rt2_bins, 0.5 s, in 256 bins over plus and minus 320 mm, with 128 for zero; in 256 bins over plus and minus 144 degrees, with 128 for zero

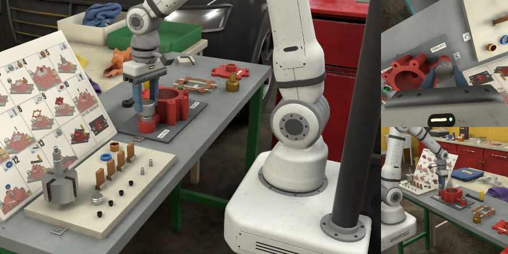R 461 -9 67, 0 0 -100, 31 95 1, 43. Camera -94 989 558, 35 -83 -44, -92 -40 1

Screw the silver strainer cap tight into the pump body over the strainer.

0 128 128 123 128 128 128 178
